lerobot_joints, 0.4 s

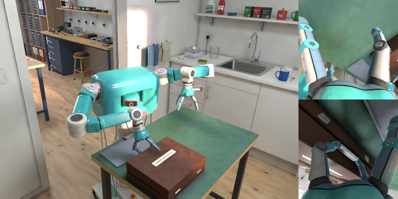R joints 72 52 -65 121 -119 84 160, 466 -147 68, 40 9 -91, -23 97 0, 54, tips 0 -33 123, 97 0 107, 0 34 123, -99 0 106. L joints 89 68 -57 124 -75 100 90, 376 222 205, 7 2 -100, 97 22 8, 126, tips 0 72 123, 96 0 109, 0 -73 123, -96 0 109. Torso joints 362. Base. Camera 1324 -772 847, -73 54 -41, 59 81 2
{"right_j1.pos": 72.0, "right_j2.pos": 51.8, "right_j3.pos": -64.5, "right_j4.pos": 120.8, "right_j5.pos": -119.2, "right_j6.pos": 84.1, "right_j7.pos": 159.6, "right_grip.pos": 42, "right_thumb_x.pos": 0.0, "right_thumb_y.pos": -32.8, "right_thumb_z.pos": 122.5, "right_index_x.pos": 97.4, "right_index_y.pos": 0.0, "right_index_z.pos": 106.8, "right_middle_x.pos": 0.0, "right_middle_y.pos": 34.1, "right_middle_z.pos": 122.6, "right_ring_x.pos": -98.6, "right_ring_y.pos": 0.0, "right_ring_z.pos": 106.3, "left_j1.pos": 89.1, "left_j2.pos": 67.8, "left_j3.pos": -56.8, "left_j4.pos": 123.8, "left_j5.pos": -75.1, "left_j6.pos": 99.6, "left_j7.pos": 90.1, "left_grip.pos": 100, "left_thumb_x.pos": 0.0, "left_thumb_y.pos": 72.3, "left_thumb_z.pos": 123.0, "left_index_x.pos": 96.2, "left_index_y.pos": 0.0, "left_index_z.pos": 108.6, "left_middle_x.pos": 0.0, "left_middle_y.pos": -73.3, "left_middle_z.pos": 123.3, "left_ring_x.pos": -95.9, "left_ring_y.pos": 0.0, "left_ring_z.pos": 108.6, "t1.pos": 361.6, "forward.pos": 0.0, "left.pos": 0.0, "turn_left.pos": 0.0}

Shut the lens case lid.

{"right_j1.pos": 71.5, "right_j2.pos": 51.6, "right_j3.pos": -64.9, "right_j4.pos": 120.3, "right_j5.pos": -119.5, "right_j6.pos": 83.5, "right_j7.pos": 159.2, "right_grip.pos": 31, "right_thumb_x.pos": 0.0, "right_thumb_y.pos": -10.2, "right_thumb_z.pos": 112.8, "right_index_x.pos": 98.7, "right_index_y.pos": 0.0, "right_index_z.pos": 106.0, "right_middle_x.pos": 0.0, "right_middle_y.pos": 0.7, "right_middle_z.pos": 107.7, "right_ring_x.pos": -97.9, "right_ring_y.pos": 0.0, "right_ring_z.pos": 107.2, "left_j1.pos": 89.1, "left_j2.pos": 67.7, "left_j3.pos": -56.8, "left_j4.pos": 123.7, "left_j5.pos": -75.1, "left_j6.pos": 99.7, "left_j7.pos": 90.0, "left_grip.pos": 100, "left_thumb_x.pos": 0.0, "left_thumb_y.pos": 73.2, "left_thumb_z.pos": 122.8, "left_index_x.pos": 95.7, "left_index_y.pos": 0.0, "left_index_z.pos": 109.3, "left_middle_x.pos": 0.0, "left_middle_y.pos": -73.2, "left_middle_z.pos": 123.3, "left_ring_x.pos": -96.2, "left_ring_y.pos": 0.0, "left_ring_z.pos": 108.4, "t1.pos": 361.3, "forward.pos": 0.0, "left.pos": 0.0, "turn_left.pos": 0.0}
